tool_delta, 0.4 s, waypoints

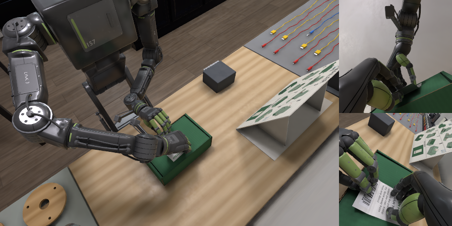R -54 712 352, -4 100 8, 82 -1 57, 24, tips 15 27 125, 21 66 126, 4 65 125, -12 67 122, -27 69 109. L -98 700 405, 58 47 -67, -35 88 31, 0, tips 15 -33 124, 22 -47 124, 3 -49 124, -13 -49 122, -27 -51 109. Base. Camera 807, -8 81 58, 99 10 0

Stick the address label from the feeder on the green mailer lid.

R500498507501501500502t500501500i500500499m500507504r500501500l500501501 L500500500500500500529t500514500i500484501m500485501r500484500l501486499
